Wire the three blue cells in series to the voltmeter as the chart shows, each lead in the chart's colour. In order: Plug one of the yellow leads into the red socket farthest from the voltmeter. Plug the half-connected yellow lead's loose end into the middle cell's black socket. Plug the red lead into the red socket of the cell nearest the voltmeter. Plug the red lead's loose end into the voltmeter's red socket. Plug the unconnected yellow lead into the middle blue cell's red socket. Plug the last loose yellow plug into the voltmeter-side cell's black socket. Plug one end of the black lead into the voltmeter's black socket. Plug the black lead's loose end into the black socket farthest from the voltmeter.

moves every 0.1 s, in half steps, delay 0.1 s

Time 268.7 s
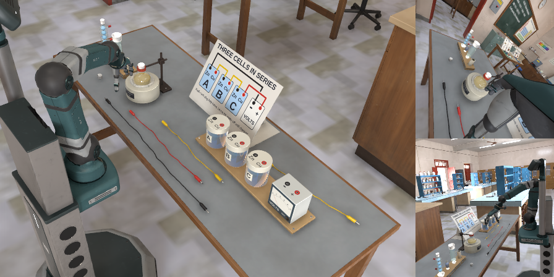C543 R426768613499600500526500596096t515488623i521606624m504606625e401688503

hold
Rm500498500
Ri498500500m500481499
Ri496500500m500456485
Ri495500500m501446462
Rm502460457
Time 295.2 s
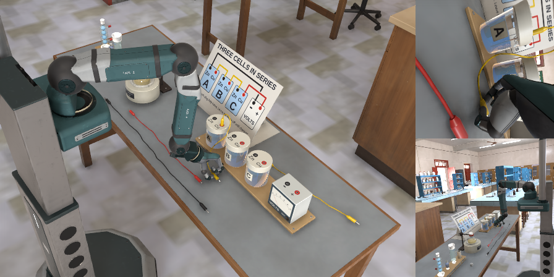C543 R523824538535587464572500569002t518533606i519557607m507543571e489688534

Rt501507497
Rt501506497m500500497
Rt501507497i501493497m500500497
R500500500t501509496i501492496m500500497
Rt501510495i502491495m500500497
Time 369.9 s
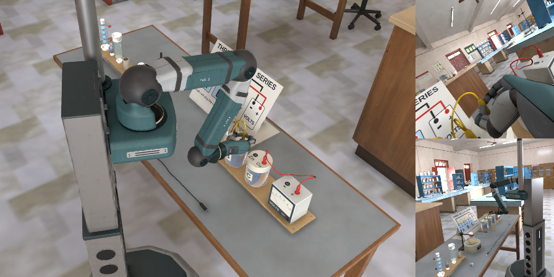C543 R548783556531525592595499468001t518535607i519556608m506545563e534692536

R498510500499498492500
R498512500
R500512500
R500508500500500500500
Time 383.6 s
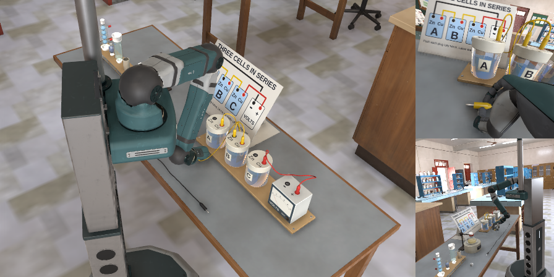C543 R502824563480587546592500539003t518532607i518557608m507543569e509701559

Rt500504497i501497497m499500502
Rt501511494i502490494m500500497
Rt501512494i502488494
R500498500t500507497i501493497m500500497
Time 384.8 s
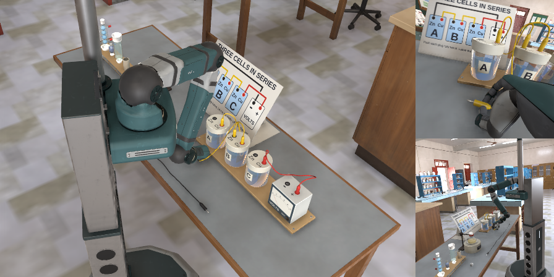C543 R502822563480587546592500539000t518534606i519555608m507544564e509700559

R500462498m500501499
R500460500
R500476500
R500492500
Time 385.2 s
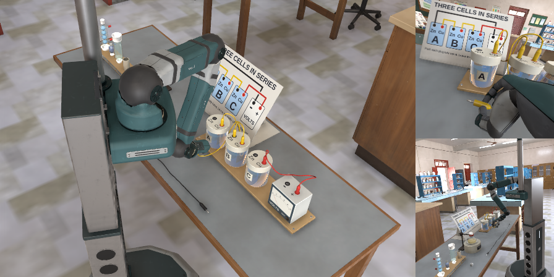C543 R502815563480587546592500539001t518534606i519555608m507545563e510693560

hold
hold
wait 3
R504478500498500500500
R512454499494502502500
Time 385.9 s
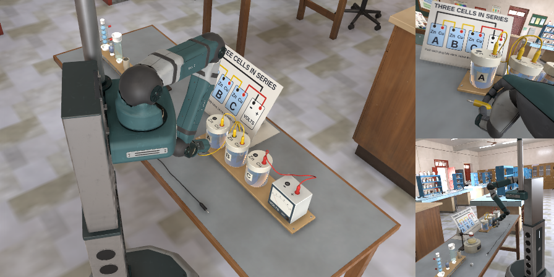C543 R502814563480587546592500539001t518534606i519555608m507545563e510692560

R518428499488504507500
R520408495481504511500
R513396487473504518500
R504394478468506526500t501507496i502492495
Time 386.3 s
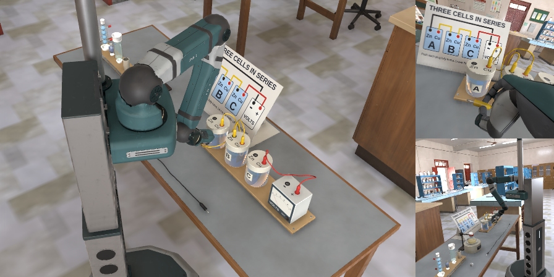C543 R505800563477589539593508536001t518534606i519555608m507545563e513671558

R496402466460508533500t501509496i502491495
R493412456456508535500t501510495i502490494
R514424447462500527500t501512494i502489493
R542440439471490512500t501513493i501488492
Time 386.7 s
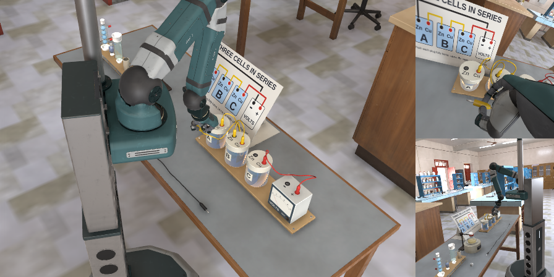C543 R504779555459590515590536525001t518534606i520555608m507545563e508634546

R570470443487478491500
R589498449500468470500
R595512455503464458500
R593516459500462452500
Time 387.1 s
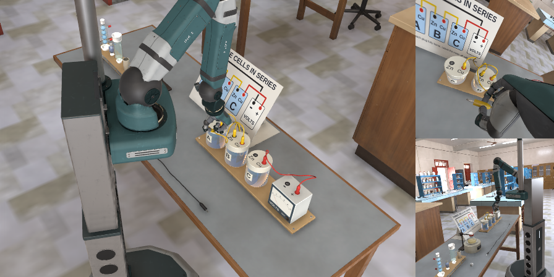C543 R515771544461592501588537530000t518534606i520555607m507545563e513625530

R587516461494462450500
R580514468490464451500
R568512477486464451500
R557512486485462453500
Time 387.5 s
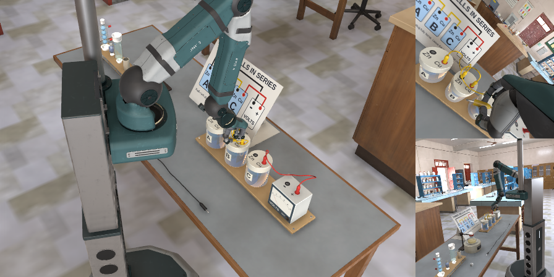C543 R538775536500600492582505557000t517535606i521555607m507545563e524633525

R548510494483462453500
R538506501481464453500
R533504508479464453500
R529504512477466454500
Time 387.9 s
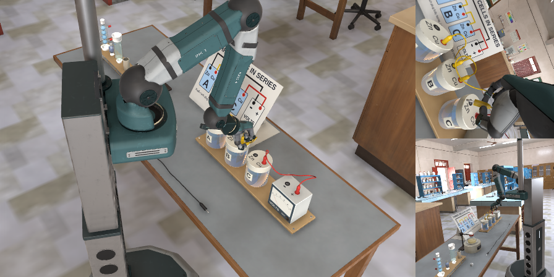C543 R549776534533593485564490576000t517535606i521555607m507545563e531643525

R525504514477468454500
R523504516477470454500
R521508514477474458500t502513493i500487493
R517514513481480463500
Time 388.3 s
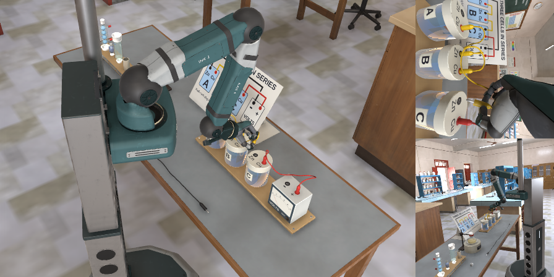C543 R557776537570570484534487593000t517535606i521555607m507545563e534655530

R511524507488488477500t502512494i500489494
R506530504495496488500t502508496i499492496m500501499
R502520502t502506497i499494497
hold
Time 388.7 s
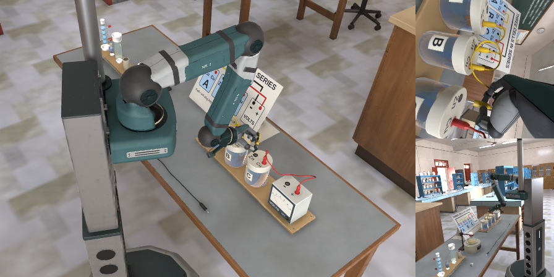C543 R560780539583553486523490597000t517535606i520555608m507545563e536667532

R498500500500500500500t501507497
hold
hold
hold
